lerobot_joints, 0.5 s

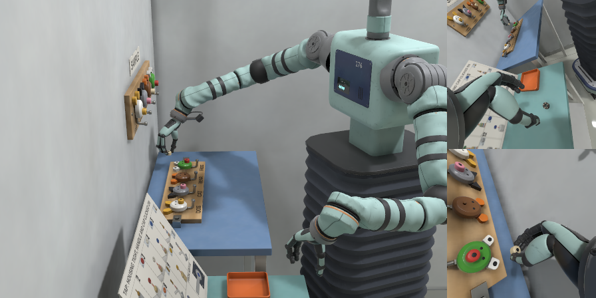R joints 26 64 -34 69 95 -46 -9, 508 -476 917, 1 -1 -100, 96 27 0, 13, tips 12 25 105, 20 50 105, 6 51 104. L joints 9 38 9 92 107 -110 -31, 392 365 934, 0 1 -100, -37 93 1, 61, tips 13 -2 105, 20 -76 106, 6 -76 106. Torso joints 372. Base. Camera 919 1298 1639, -31 -88 -37, -94 33 -1
{"right_j1.pos": 26.0, "right_j2.pos": 63.9, "right_j3.pos": -33.6, "right_j4.pos": 69.5, "right_j5.pos": 95.0, "right_j6.pos": -45.7, "right_j7.pos": -8.7, "right_grip.pos": 16, "right_thumb_x.pos": 12.1, "right_thumb_y.pos": 25.4, "right_thumb_z.pos": 104.6, "right_index_x.pos": 19.9, "right_index_y.pos": 50.3, "right_index_z.pos": 105.2, "right_middle_x.pos": 5.6, "right_middle_y.pos": 50.7, "right_middle_z.pos": 104.1, "left_j1.pos": 8.8, "left_j2.pos": 38.1, "left_j3.pos": 8.6, "left_j4.pos": 92.2, "left_j5.pos": 107.3, "left_j6.pos": -110.2, "left_j7.pos": -30.8, "left_grip.pos": 76, "left_thumb_x.pos": 12.8, "left_thumb_y.pos": -2.2, "left_thumb_z.pos": 104.5, "left_index_x.pos": 20.4, "left_index_y.pos": -76.4, "left_index_z.pos": 105.6, "left_middle_x.pos": 5.6, "left_middle_y.pos": -75.9, "left_middle_z.pos": 105.5, "t1.pos": 371.6, "forward.pos": 0.0, "left.pos": 0.0, "turn_left.pos": 0.0}

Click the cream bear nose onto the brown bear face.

{"right_j1.pos": 24.7, "right_j2.pos": 62.4, "right_j3.pos": -38.8, "right_j4.pos": 92.2, "right_j5.pos": 67.4, "right_j6.pos": -48.4, "right_j7.pos": 28.4, "right_grip.pos": 0, "right_thumb_x.pos": 13.6, "right_thumb_y.pos": 34.2, "right_thumb_z.pos": 102.5, "right_index_x.pos": 19.0, "right_index_y.pos": 45.2, "right_index_z.pos": 103.6, "right_middle_x.pos": 5.5, "right_middle_y.pos": 48.6, "right_middle_z.pos": 103.3, "left_j1.pos": 8.8, "left_j2.pos": 38.1, "left_j3.pos": 8.6, "left_j4.pos": 92.3, "left_j5.pos": 107.3, "left_j6.pos": -110.2, "left_j7.pos": -30.7, "left_grip.pos": 76, "left_thumb_x.pos": 12.8, "left_thumb_y.pos": -2.2, "left_thumb_z.pos": 104.5, "left_index_x.pos": 20.4, "left_index_y.pos": -75.8, "left_index_z.pos": 105.6, "left_middle_x.pos": 5.7, "left_middle_y.pos": -76.1, "left_middle_z.pos": 105.5, "t1.pos": 371.5, "forward.pos": 0.0, "left.pos": 0.0, "turn_left.pos": 0.0}
